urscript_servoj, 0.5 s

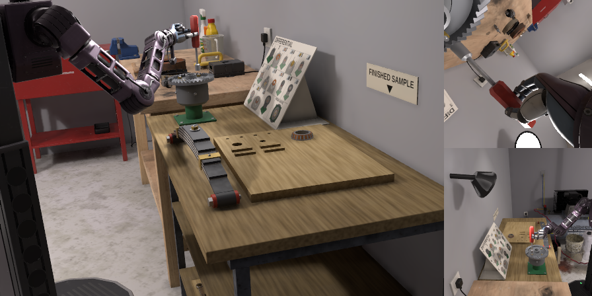R joints 34 15 -26 105 2 -35 -70, 647 -72 316, 94 -31 13, 31 95 -2, 22, tips 18 22 104, 22 57 106, 5 57 107, -9 37 47, -18 35 42. Torso joints 727. Base. Camera -660 -1612 514, 64 70 -31, 72 -69 -7
servoj([0.5977, 0.2646, -0.4619, 1.8298, 0.0303, -0.6182, -1.2225])
rq_move(184)
set_thumb([0.018, 0.022, 0.104])
set_index([0.022, 0.057, 0.106])
set_middle([0.005, 0.057, 0.107])
set_ring([-0.009, 0.037, 0.047])
set_little([-0.018, 0.035, 0.042])
set_torso([0.727])
set_base([0.000, 0.000, 0.0000])

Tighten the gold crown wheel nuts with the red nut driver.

servoj([0.6416, 0.3952, -0.5329, 1.8178, 0.2039, -0.5246, -1.2408])
rq_move(232)
set_thumb([0.018, 0.044, 0.097])
set_index([0.020, 0.046, 0.103])
set_middle([0.004, 0.045, 0.102])
set_little([-0.018, 0.036, 0.042])
set_base([0.000, 0.000, 0.0003])
